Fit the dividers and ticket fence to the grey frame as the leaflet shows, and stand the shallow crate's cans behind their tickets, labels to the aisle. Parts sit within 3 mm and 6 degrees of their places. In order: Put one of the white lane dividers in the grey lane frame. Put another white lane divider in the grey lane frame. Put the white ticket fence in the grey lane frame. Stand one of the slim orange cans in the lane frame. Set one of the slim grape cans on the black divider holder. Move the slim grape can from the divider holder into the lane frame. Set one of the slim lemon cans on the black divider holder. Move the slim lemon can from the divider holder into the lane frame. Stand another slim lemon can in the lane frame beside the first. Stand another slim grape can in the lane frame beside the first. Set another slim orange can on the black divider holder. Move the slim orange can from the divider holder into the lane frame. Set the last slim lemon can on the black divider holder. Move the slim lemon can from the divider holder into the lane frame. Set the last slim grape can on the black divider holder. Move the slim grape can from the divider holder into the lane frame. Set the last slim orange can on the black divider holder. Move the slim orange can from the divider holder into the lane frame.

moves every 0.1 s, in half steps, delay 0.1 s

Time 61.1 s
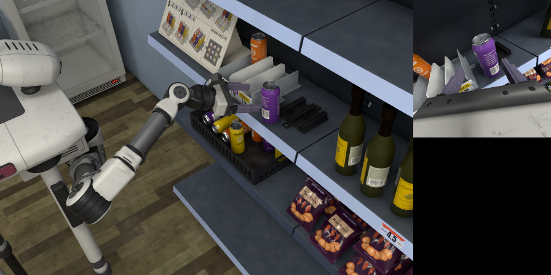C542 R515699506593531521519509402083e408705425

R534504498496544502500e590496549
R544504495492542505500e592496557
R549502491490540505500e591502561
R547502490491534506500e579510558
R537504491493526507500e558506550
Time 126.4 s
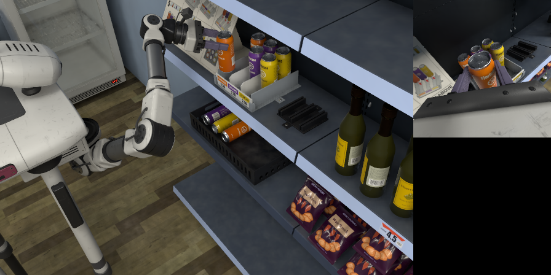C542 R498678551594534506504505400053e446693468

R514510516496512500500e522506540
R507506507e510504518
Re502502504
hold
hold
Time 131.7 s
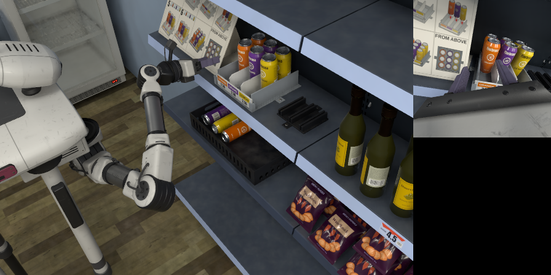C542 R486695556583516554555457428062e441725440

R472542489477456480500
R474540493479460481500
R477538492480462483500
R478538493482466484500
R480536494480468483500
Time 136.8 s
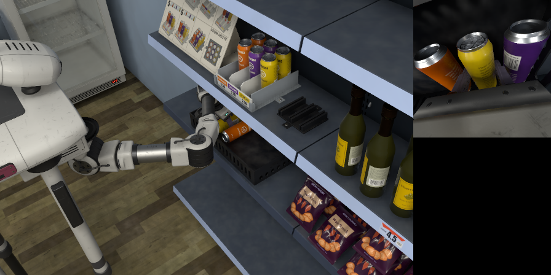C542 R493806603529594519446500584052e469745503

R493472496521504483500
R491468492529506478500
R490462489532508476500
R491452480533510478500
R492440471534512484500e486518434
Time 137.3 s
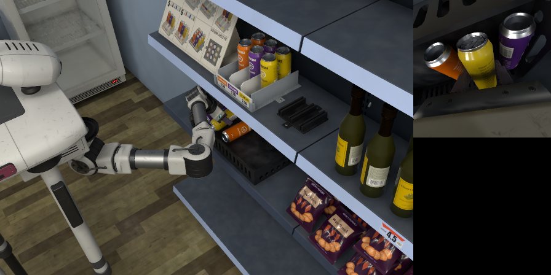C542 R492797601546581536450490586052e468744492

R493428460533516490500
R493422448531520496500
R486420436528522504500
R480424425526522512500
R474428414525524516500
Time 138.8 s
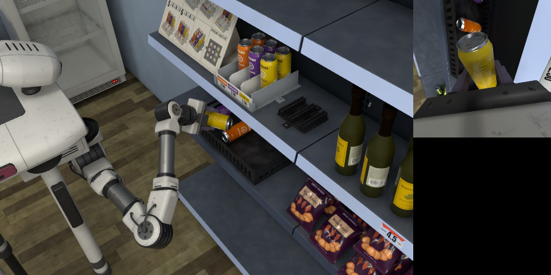C542 R482748542557564552532425558052e436755435

R520450439537544512500
R525450447538544508500
R529448452540544504500
R531446456539544502500
R531446460538544501500
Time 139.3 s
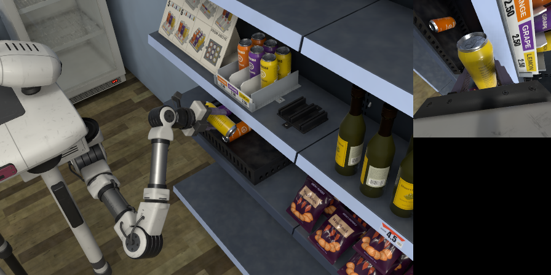C542 R489733525572551547555417506052e428760430

R531448463539546499500
R533448464540546497500
R532448466538546496500
R533446467538546496500
R532448469538546496500
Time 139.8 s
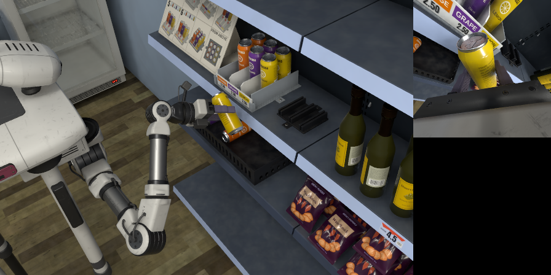C542 R497719515589536528545423455052e431757431

R532448469538546496500
R533450471539544494500
R536452473539544494500e534456522
R539456477541546496500
R539460480540544497500e503394502
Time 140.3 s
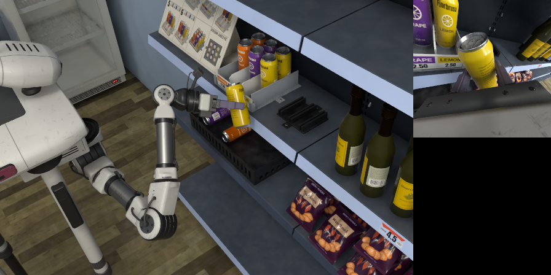C542 R507706507596527500515446417052e440748437

R544466483540544497500e487372494
R546472480539544494500e490384508
R553484489541542496500e501404524
R554490494540540497500e504408534
R549498498535536497500e512428541
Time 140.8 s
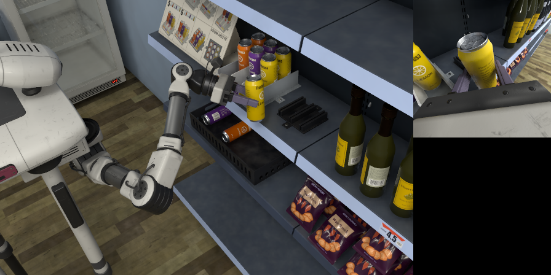C542 R519699503591529472477480405052e441722440

R544508502528530497500e523466541
R537520505520520499500e526494534
R527522506513512499500e515492521
R515514503506506499500e500484507
Re493480503
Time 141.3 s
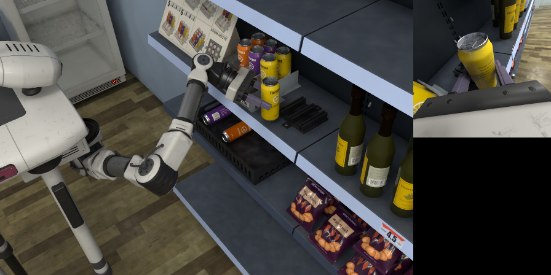C542 R529702504585534460458499409052e445712449

hold
hold
hold
R497508501498500499500
R496516502
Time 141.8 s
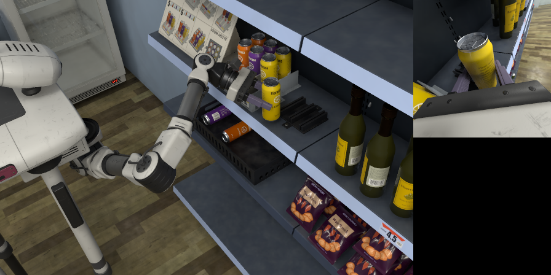C542 R529703504585534460457500410052e444710450

R498518503
R499514502
hold
hold
R500502500500500500531
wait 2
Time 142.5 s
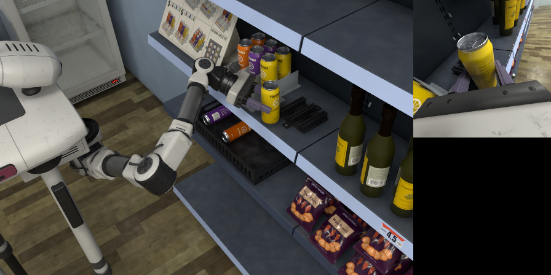C542 R529706504585534460457500410052e445711449

hold
hold
hold
R497498501
R485488505501494498500
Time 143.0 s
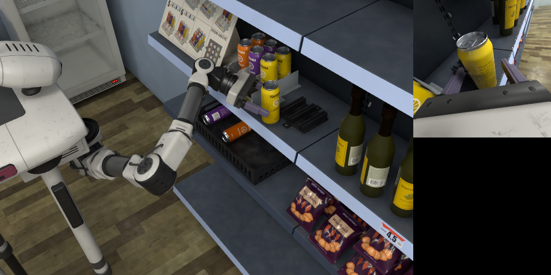C542 R529706504585534460457500410083e445711449

R469474511501486498500
R457462515504478498500
R450458518505472496500
R455462511504468493500
R465468506504462493500
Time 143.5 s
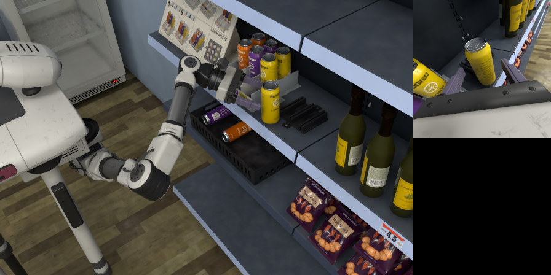C542 R522700507590533471468502405083e440712443

R478476498503456495500
R489484491503452495500
R498494484502450494500
R506500480502450494500
R511502479502450494500
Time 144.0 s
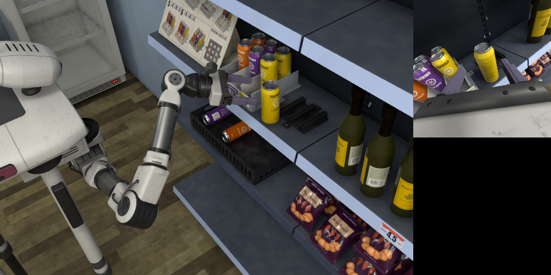C542 R515694506595528512511506401083e430727430

R515504481502452494500
R515506481499456494500
R515506484499460494500
R515508484500460496500
R516510486500460496500
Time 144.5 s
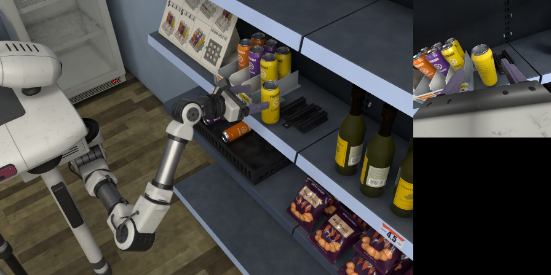C542 R518695501583524551551505414083e426746426

R516508486500458496500
R517508489500456496500
R517508492499454497500
R517508496499450497500
R516508505500448496500
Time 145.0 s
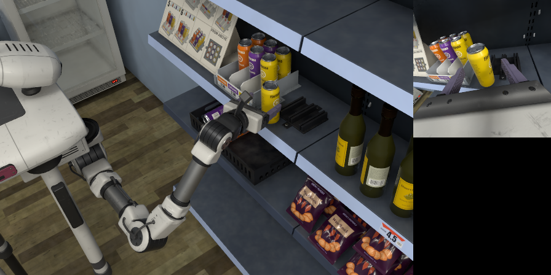C542 R522697498561520577578503437083e434754433

R515508514500450496500
R511506526500452496500
R509504537502456497500
R507504538501466498500
R506502530501478498500
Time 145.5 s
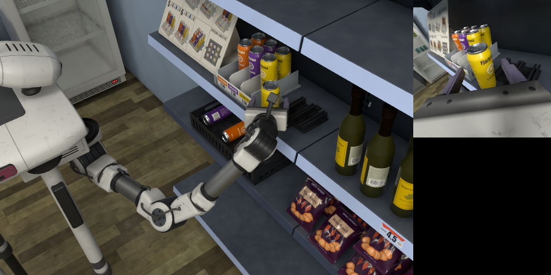C542 R526698503517518597599500483083e449748446

R504500517500488500500
hold
hold
R500502500
hold
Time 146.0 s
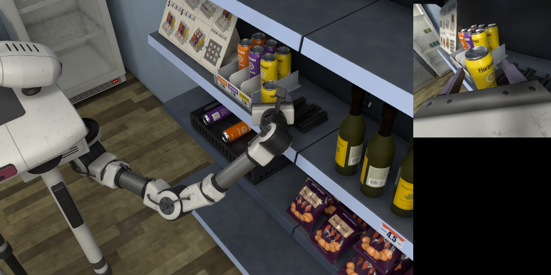C542 R527698507506517598600500494083e453745452

hold
R500500500500500500460
R500500500500500500460
R500500500500500500460
R500500500500500500460
R500500500500500500460
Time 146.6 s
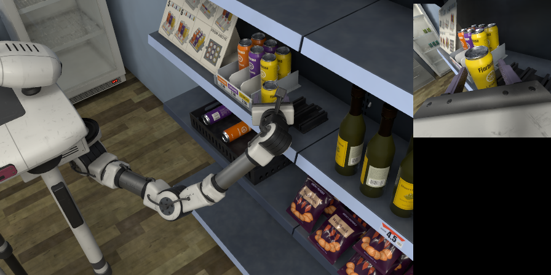C542 R527699507506518598600500494071e453745452

R500500500500500500460
R500498500500500500490
R498486499500502500490
R496474500500506500490
R488462500500514500500
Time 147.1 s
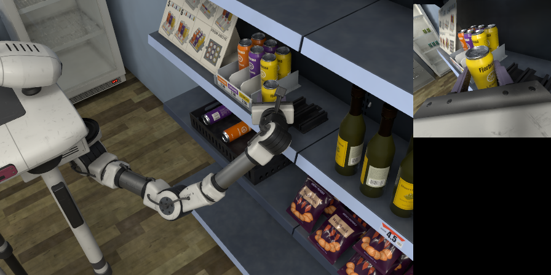C542 R527697507507518598600500493052e453745451

R483458501500524500500
R478460505501538498500
R473462509501548498500
R474464511501554498500
R475468513500558500500
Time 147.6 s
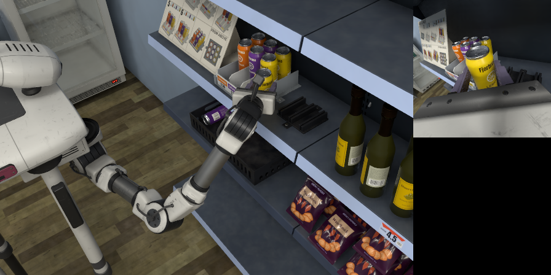C542 R522688508533518593594500466052e445746442

R477472514500556500500e444472450
R479476515501552498500
R483480515501548498500
R485482516501544498500
R488486518502542501500
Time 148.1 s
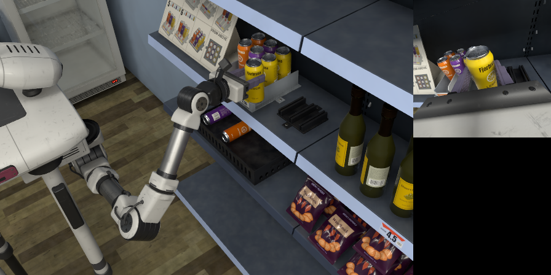C542 R517682512574518565566499425052e431737429

R491490521502544501500
R493492526502548501500
R494492532500550500500
R498496539500554500500
R502498544503556499500e554412578
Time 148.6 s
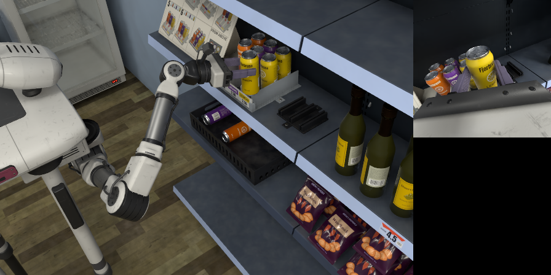C542 R515680519595518524525499403052e427716432

R507502545503552499500e579446594
R512506544502544501500e583474597
R518510538500530500500e559484579
R519506529501518498500
R513504513
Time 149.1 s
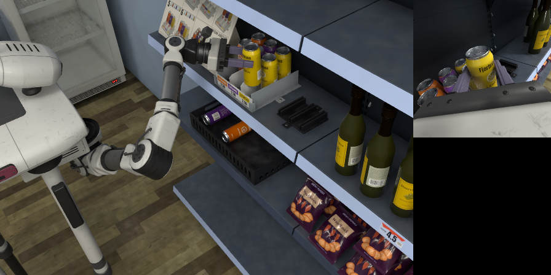C542 R518681530598517486486500401052e443702454

R504502505500502500500
R502500501
hold
hold
hold
R501512503
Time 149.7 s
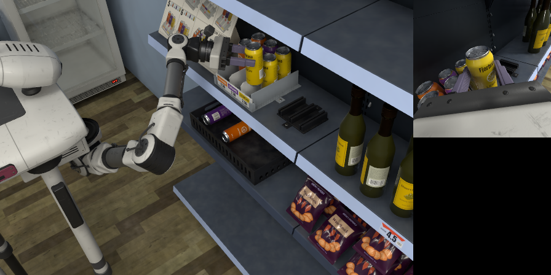C542 R519681531597517484484500401052e445700457

R501528506500502500500
R502536504
R500538500
R500538500
R500538500
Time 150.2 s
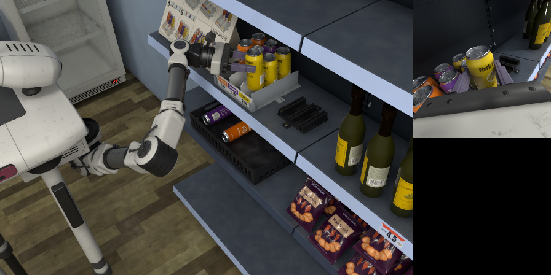C542 R519687532597517484483500401052e446703457

R500536500
R500532500
R500524500
R500514500
R500506500
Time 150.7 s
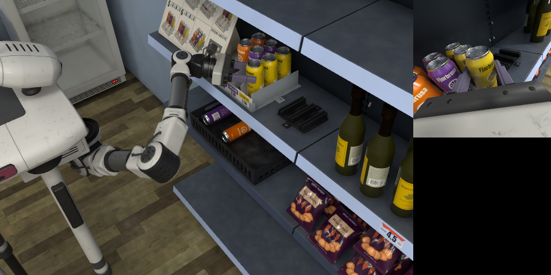C542 R519697532597517483483500401052e447707455

hold
hold
R500498500
R500496500
R496496500
R493496500
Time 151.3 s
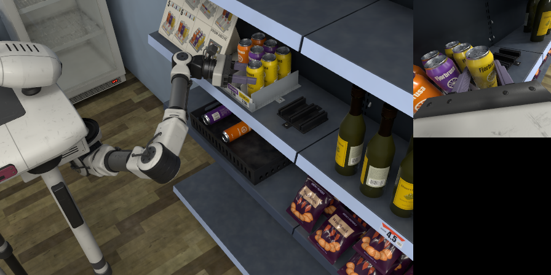C542 R520698532597517483483500401052e447707455

R496500500
R498502499
R498502499
hold
hold
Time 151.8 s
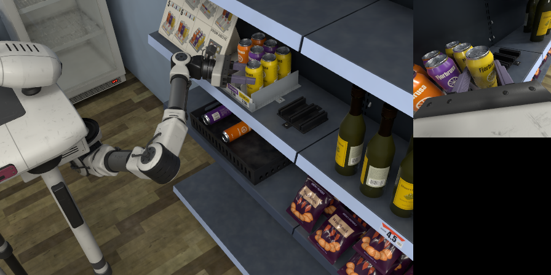C542 R519698532597517484483500401052e447707455

R500502500499500502518
hold
hold
hold
hold
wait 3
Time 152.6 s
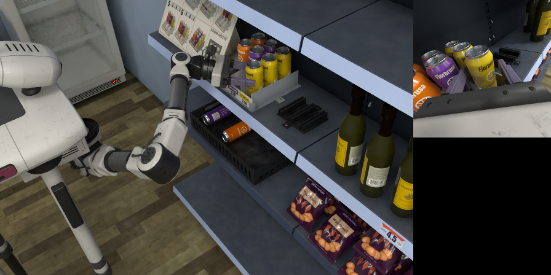C542 R519698532597517484483500401070e447707455

R489498502
R469494504
R452492507
R444490509
R437496512501498503492
R430504516501492510500
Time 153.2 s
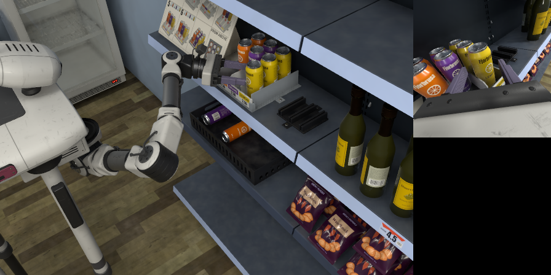C542 R510697533597517484484500401070e446705455

R422520521502486518500
R418540528504480524500
R414562533504476531500e498508489
R412582536502472537500e494508487
R415594540503472540500e492502487
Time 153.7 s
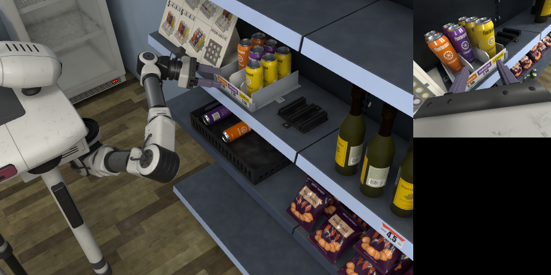C542 R489705540594534498498500400062e447707454

R423602545502472542500e502510497
R436602551503476540500e520522513
R449602560504480538500
R463604569506482535500
R471606574506484530500
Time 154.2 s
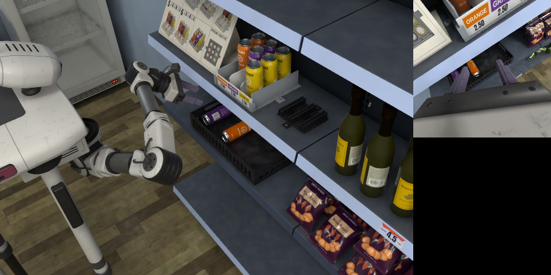C542 R471730552575563519520506402062e450711456

R479606577510484525500
R487606580513486520500
R490606577518486516500
R493604574521486511500
R498596570521486509500
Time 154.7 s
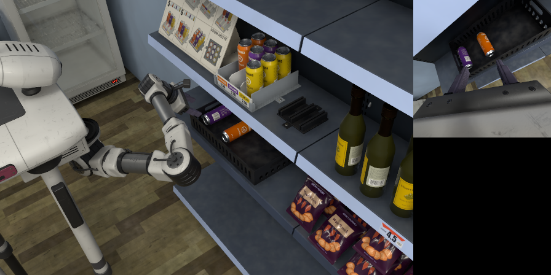C542 R466759573556575535530521407062e461727467

R506582564520486506500
R520570565517482506500
R535566571516478508500
R545568577511476512500
R552570581506476516500
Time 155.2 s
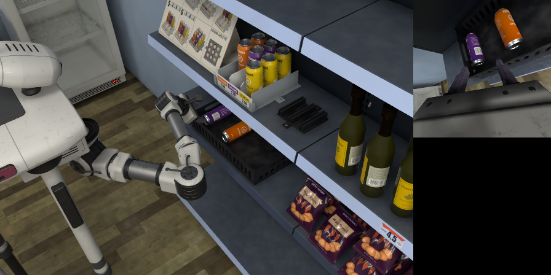C542 R469781591543572555541538417062e463748472

R553566577502476518500
R549556568495478518500
R545538555486482517500
R539522542479488517500
R531510530477492514500
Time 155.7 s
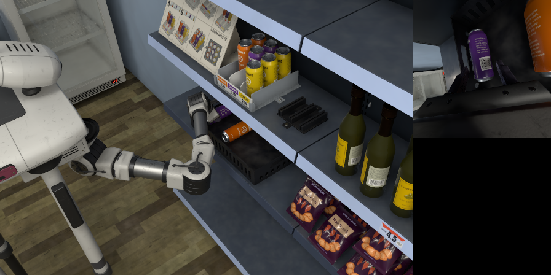C542 R481796610518578559550545426062e466754486

R519502519480494509500
R510498511485496505500
hold
R502500501
hold
